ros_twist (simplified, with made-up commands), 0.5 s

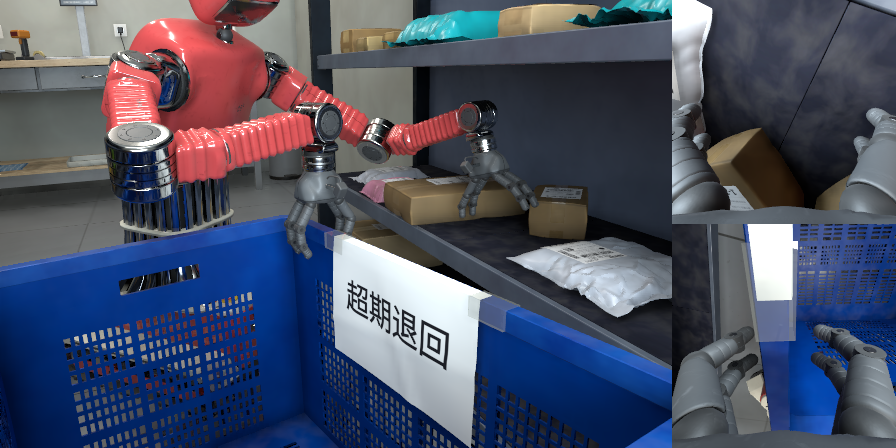R 539 -185 452, 0 -1 -100, -52 -85 1, 65, tips 18 -40 146, 18 41 146, -18 41 146, -18 -41 146. L 794 234 435, 26 -12 -96, -86 43 -29, 126, tips 18 93 133, 18 -93 134, -18 -93 134, -18 91 135. Camera 1031 -1088 785, -44 86 -27, 90 44 -3

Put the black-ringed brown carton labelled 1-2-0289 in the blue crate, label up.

right_twist: {linear: {x: 0.000, y: 0.000, z: 0.000}, angular: {x: 0.00, y: 0.00, z: 0.00}}
right_gripper: {position: 0.066}
right_thumb: {thumb_x: 0.000, thumb_y: 0.000, thumb_z: 0.000}
right_index: {index_x: 0.000, index_y: 0.000, index_z: 0.000}
right_middle: {middle_x: 0.000, middle_y: 0.000, middle_z: 0.000}
right_ring: {ring_x: 0.000, ring_y: 0.000, ring_z: 0.000}
left_twist: {linear: {x: 0.102, y: 0.043, z: 0.005}, angular: {x: -0.04, y: -0.42, z: 0.20}}
left_gripper: {position: 0.126}
left_thumb: {thumb_x: 0.000, thumb_y: 0.000, thumb_z: 0.000}
left_index: {index_x: 0.000, index_y: 0.000, index_z: 0.000}
left_middle: {middle_x: 0.000, middle_y: 0.000, middle_z: 0.000}
left_ring: {ring_x: 0.000, ring_y: 0.000, ring_z: 0.000}
